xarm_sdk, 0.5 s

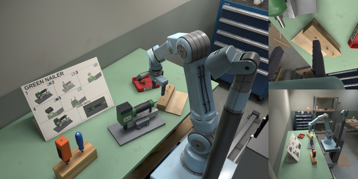R 426 -117 172, -1 1 -100, 98 -19 -1, 60. Base. Camera -189 726 1016, 52 -57 -64, -74 -67 0
arm.set_servo_cartesian([426.4, -116.8, 172.0, -179.3, -0.4, 78.9])
arm.set_gripper_position(713)
base.move(0.0, 0.0, 0.0)

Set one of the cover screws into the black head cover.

arm.set_servo_cartesian([438.3, -223.7, 106.4, -179.5, -0.1, 81.5])
